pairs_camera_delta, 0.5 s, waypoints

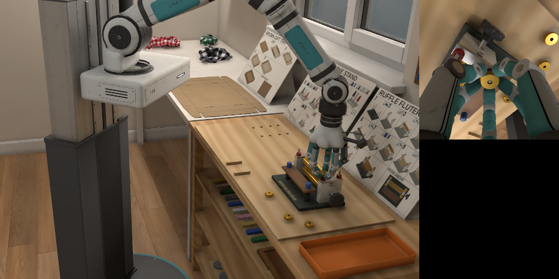R 334 93 1477, -3 92 40, -100 -4 2, 24, tips 0 -19 147, 19 -6 147, 12 17 147, -12 17 147, -18 -6 146. Base. Camera 792, 3 -92 -40

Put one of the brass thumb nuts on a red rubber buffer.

position x=+0 y=-4 z=-2 rotation rx=+1.4 ry=-48.7 rz=-21.6 grip=+9 thumb thumb_x=+0 thumb_y=-5 thumb_z=+0 index index_x=+3 index_y=-2 index_z=-1 middle middle_x=+3 middle_y=+4 middle_z=-1 ring ring_x=-2 ring_y=+3 ring_z=+0 little little_x=-4 little_y=-1 little_z=+1 | base forward=+0 left=+0 turn_left=+0.0
